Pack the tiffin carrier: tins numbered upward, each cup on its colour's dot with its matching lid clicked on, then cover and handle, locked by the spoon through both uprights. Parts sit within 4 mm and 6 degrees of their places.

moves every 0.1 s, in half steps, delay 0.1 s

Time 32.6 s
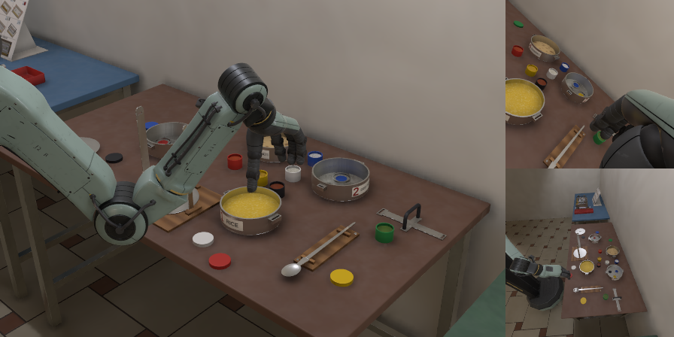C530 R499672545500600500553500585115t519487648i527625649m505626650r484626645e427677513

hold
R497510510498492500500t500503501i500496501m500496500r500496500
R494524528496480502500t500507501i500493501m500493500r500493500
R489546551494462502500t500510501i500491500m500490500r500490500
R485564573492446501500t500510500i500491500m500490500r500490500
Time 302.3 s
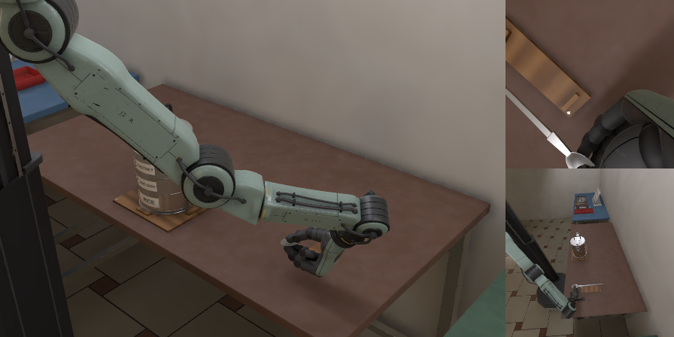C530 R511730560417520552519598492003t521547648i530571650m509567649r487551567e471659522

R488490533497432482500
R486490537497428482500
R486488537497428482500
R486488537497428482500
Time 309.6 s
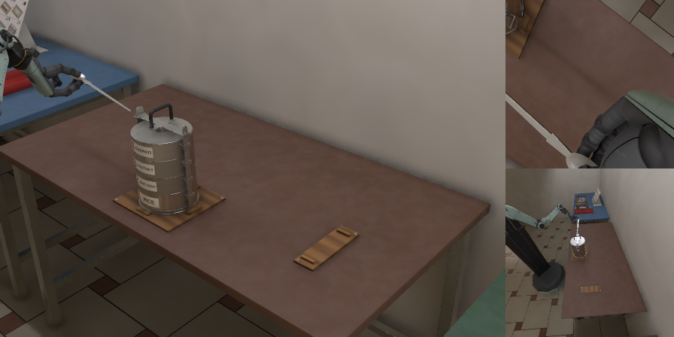C530 R356693714569512571499599484003t520548647i530571650m508568650r487551567e325665597

R496584494472494472500
R502564492475498476500
R504548494477500479500
R504546492477500477500
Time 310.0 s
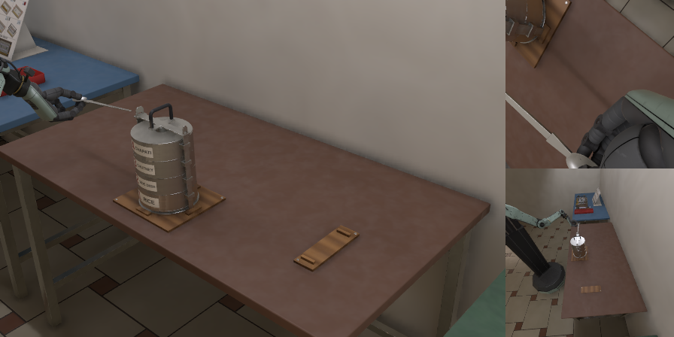C530 R357706713571512570516593468003t520548647i530571650m508568650r487551567e322661602

R502542494479498479500
R504536494483500485500
R504530496485500487500
R502522496489500489500
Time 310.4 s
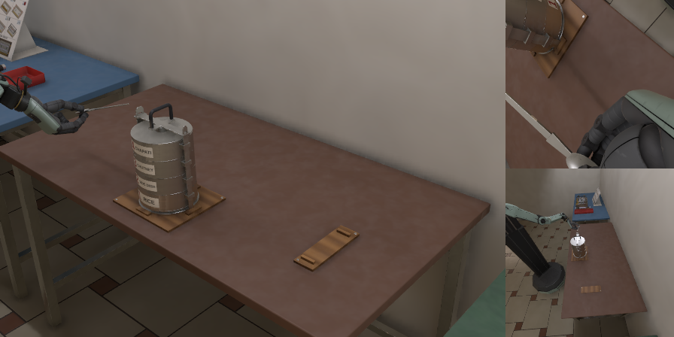C530 R358715712572511569530584455003t520548647i530571650m508568650r487551567e319654610

R500510498
Rt499509497m500495498
hold
hold
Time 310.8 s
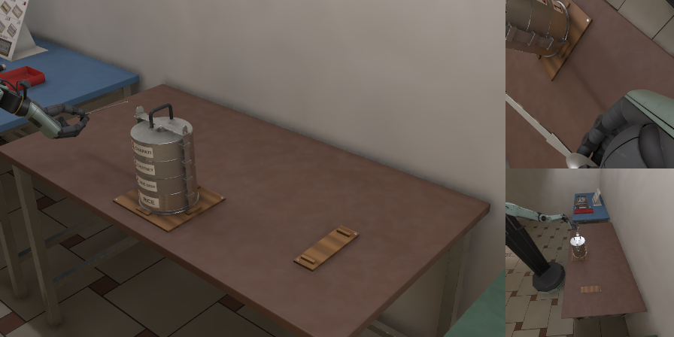C530 R358715712572511568530584454003t520548647i530571650m508568650r487551567e319651613

R513502489500500502500
R523502477502500506500
R528504470502500506500
R528504472502500504500
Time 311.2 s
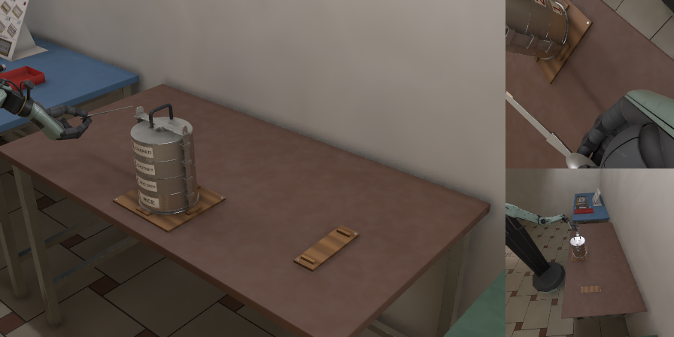C530 R362716708572514568527585455003t520548647i530571650m508568650r487551567e322659605

R523512477502500502500
R517518485
R511516491
R504508494
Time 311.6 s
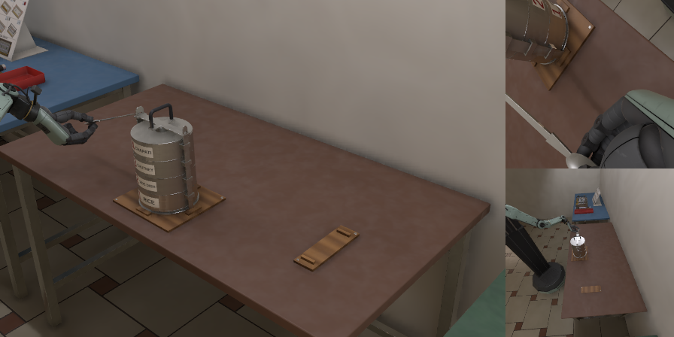C530 R366719704572514568526585455003t520548647i530570649m508568650r487551567e325664600

hold
hold
hold
R502496498502502502500
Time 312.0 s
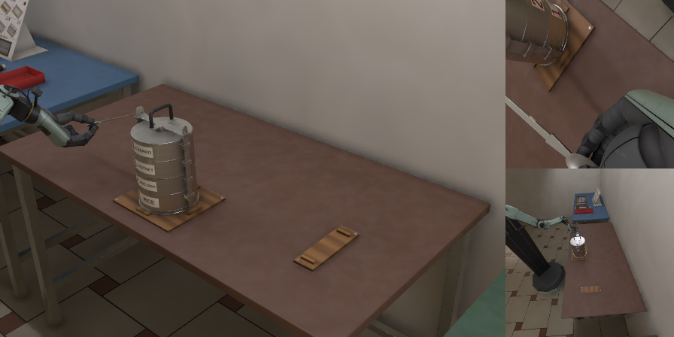C530 R366719704572514568526585455003t520548647i530570649m508568650r487551567e325664600

R504492496504502502500
R504492496504500502500
hold
hold
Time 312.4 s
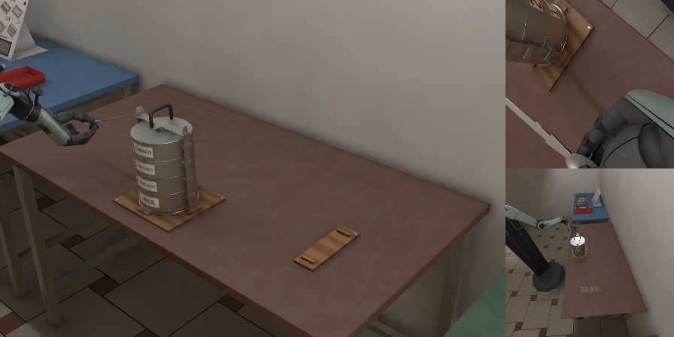C530 R366718703572513568525587457003t520547647i530570649m508568650r487551567e325665598

hold
R496486504504500504500
R496468504509500511500
R498458502513498513500
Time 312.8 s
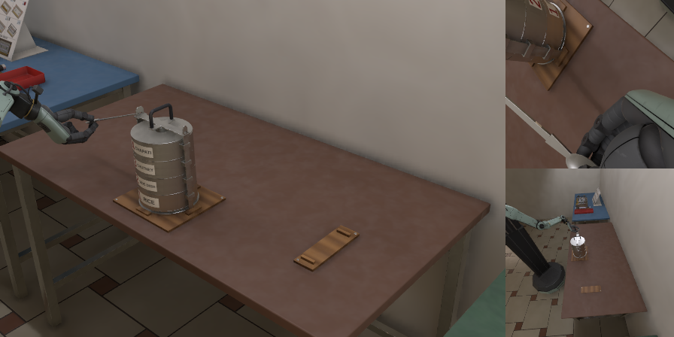C530 R366714704571514569520590461003t520547647i530570649m508568650r487551567e326666596

R500452500515498515500
R504442496517500517500
R513436489519500519500
R530440474519500519500
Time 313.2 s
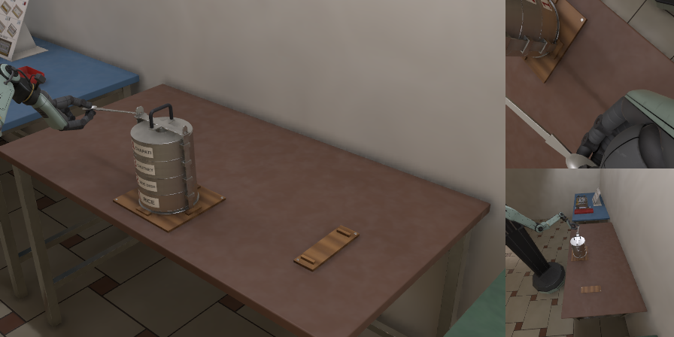C530 R367701702568515572507596473003t520547647i530570649m508568650r487551567e329671589

R547448459517500517500t500510496i500496499m499495497
R557462447513502513500
R564476442509502509500
R566488440506500504500
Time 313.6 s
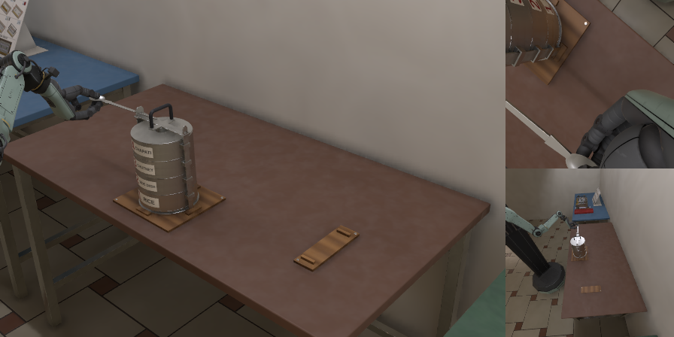C530 R378694692567516573497598481002t520548647i530570650m508568649r487551567e334677577

R566494440504500500500
R560498446
R553498451
R540498462502502500500
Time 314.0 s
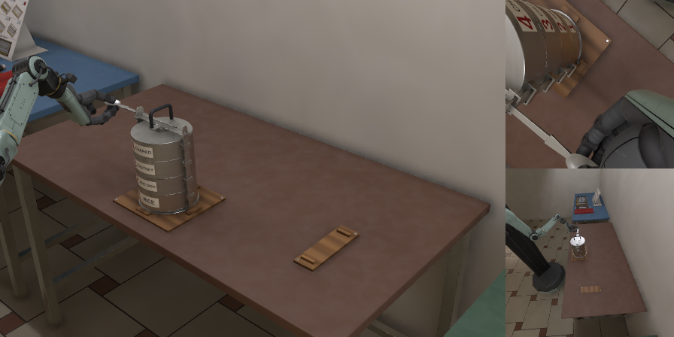C530 R391693680567515573497598483002t520548647i530570650m508568649r487551567e338681566

R528498476
R515498489
R504502496
hold
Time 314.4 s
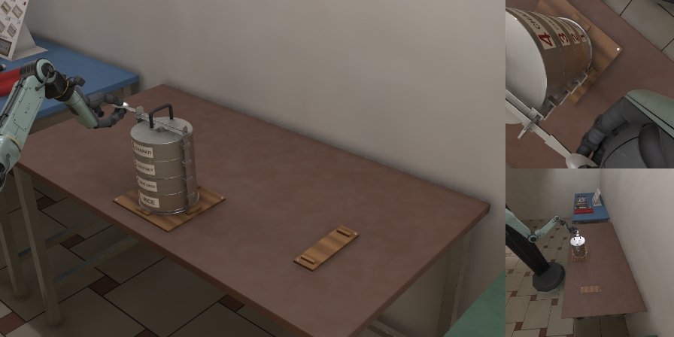C530 R395693677567514573496599484002t520548647i530570650m508568649r487551567e338681563

hold
R502498502500504504500
R504498502500506506500
R504500500
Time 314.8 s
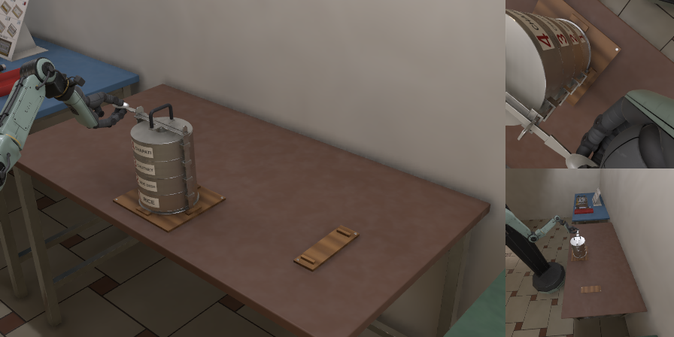C530 R396693677569516571494598484002t520548647i530570650m508568649r487551567e339681565

R504500498500502500500
R502500498
R502502498498500498500
R502502498496500498500
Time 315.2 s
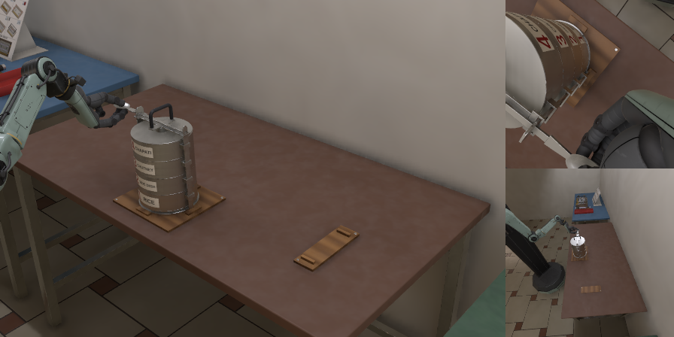C530 R397693676569516570495598483003t520548647i530570650m508568649r487551567e339681565

R500502500496500498500
R500504500498500498500
R502504498498500498500
R502502496500500500500
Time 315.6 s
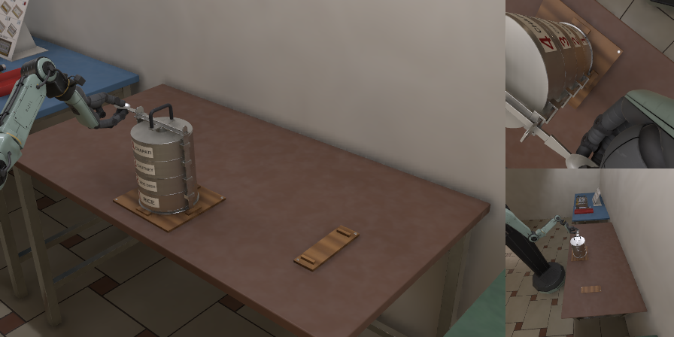C530 R397693676569516570496598481003t520547647i530570649m508568649r487551567e339681565

R502500496502500502500
hold
hold
hold
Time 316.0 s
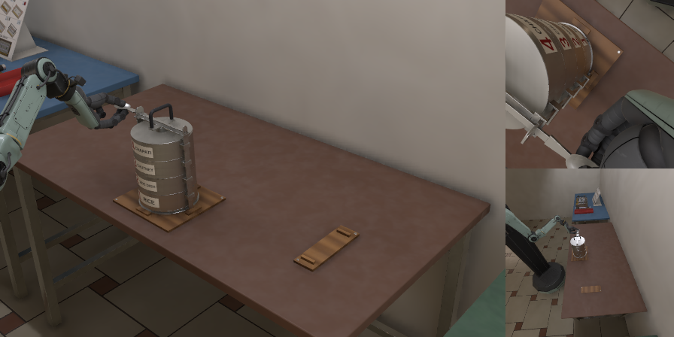C530 R397693676569516570495598482003t520547647i530570650m508568649r487551567e339681565

hold
R506500494500500502500
R511498487
R513498485502500502500
R513500485
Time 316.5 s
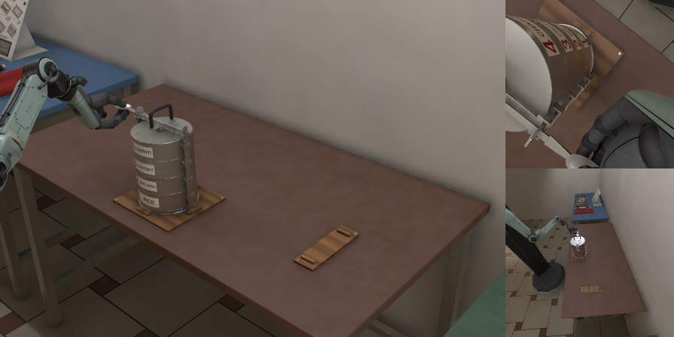C530 R399693674569517571494598483003t520547647i530570650m508568649r487551567e339681563

hold
hold
hold
hold
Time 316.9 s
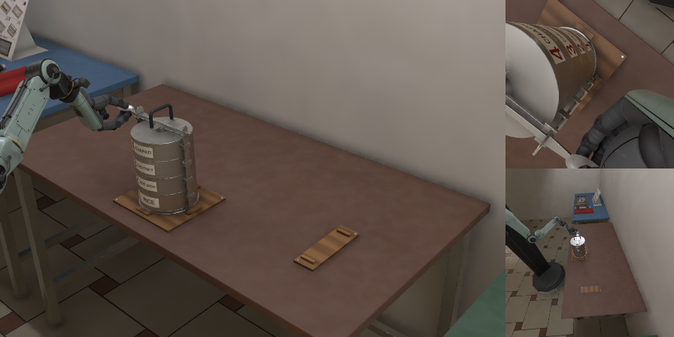C530 R400693672569516571494598483003t520547647i530570650m508568649r487551567e339682562

Rt501508497i499497499m500496498
Rt500503499i500499499m500498499
Rt500499500i500501500m500501500
hold
Rt500499500i500501500m500501500
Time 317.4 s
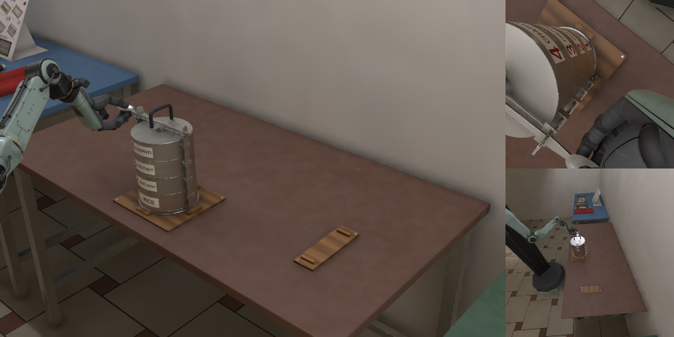C530 R400693673569516571494598483005t520546647i530571649m508569649r487551567e339682562

Rt500499500i500501500m500501500
Rt500497500i500503500m500503500
Rt500492500i500507500m500507500r500499504
Rt499491501m500507500r500497507
Rt499492501m500505500r500497508
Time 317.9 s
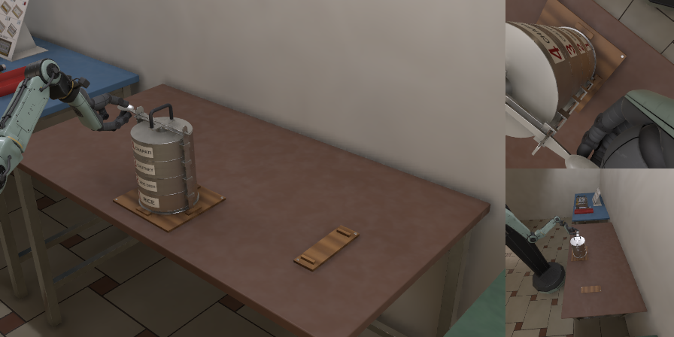C530 R400693673569516571494598483019t520538648i530577649m508576649r487549571e339682562

Rr500499507
Rr500500505
R498498496
R487496483m500501500r500500502
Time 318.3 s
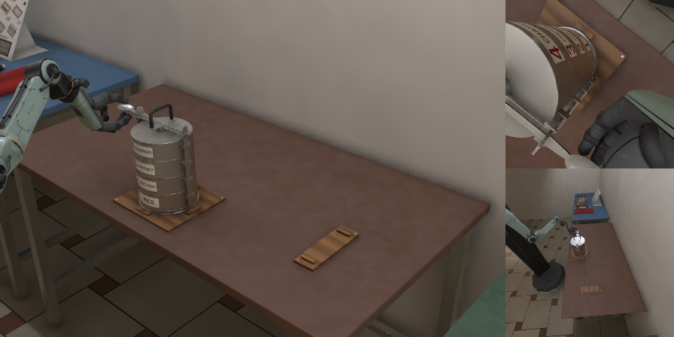C530 R399693672569516571494598483025t519534648i530578649m508578649r487548579e339682562

R472492470t500497500i500502500m500503500
R460488459t500494500i500506500m500506500
R453488451500500500500t500491500i500509500m500509500
R449488447t500489500i500510500m500510500
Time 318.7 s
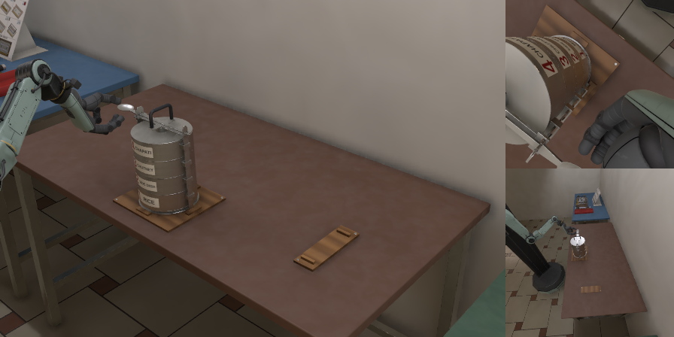C530 R393691665569517571494598483034t519530648i530582649m508583649r487548580e336683554

R449488447t500489500i500511500m500510500
R457490455t500492500m500508500
R466492466
R481496481
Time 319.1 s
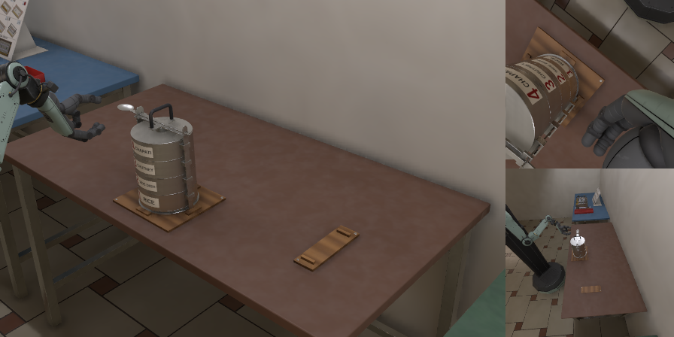C530 R381688654569517571494598483058t519518648i530595649m508595649r487548580e334684544

hold
hold
hold
hold
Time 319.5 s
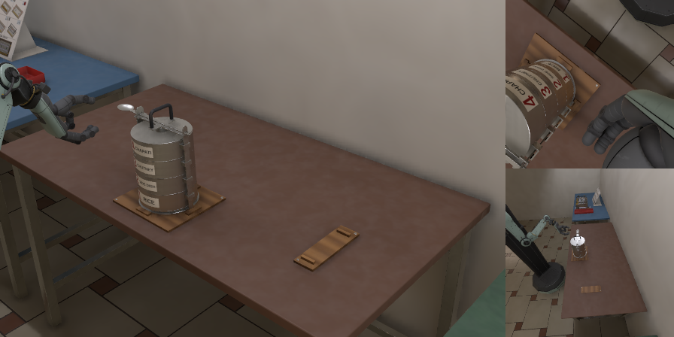C530 R381688653569517571494598483059t519517648i530595649m508596649r487548580e334684543

R500498500
hold
hold
hold
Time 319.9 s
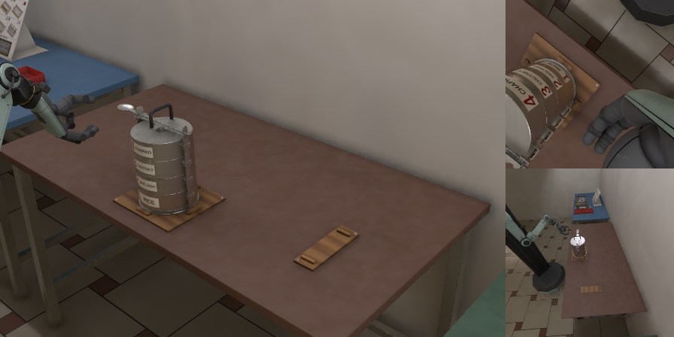C530 R381688653569517571494598483059t519517648i530595649m508596649r487548580e334684544

hold
hold
hold
hold
